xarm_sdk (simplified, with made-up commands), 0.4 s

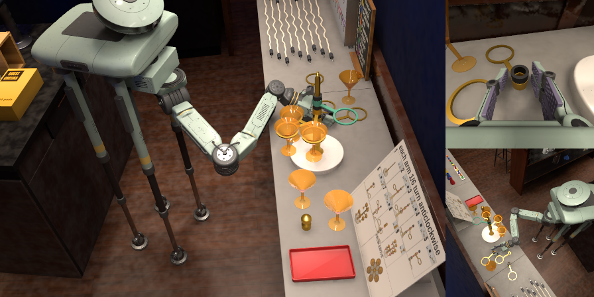R 817 185 890, 89 11 -43, 13 -99 0, 45. Base. Camera 1134 -1266 2209, -35 62 -70, 92 38 -12
arm.set_servo_cartesian([816.9, 184.6, 889.9, 179.8, -64.4, 7.4])
arm.set_gripper_position(321)
base.move(0.0, 0.0, 0.0)

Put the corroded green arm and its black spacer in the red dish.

arm.set_servo_cartesian([811.5, 183.8, 897.9, 179.8, -64.3, 7.3])
arm.set_gripper_position(336)
base.move(0.0, -0.1, 0.0)
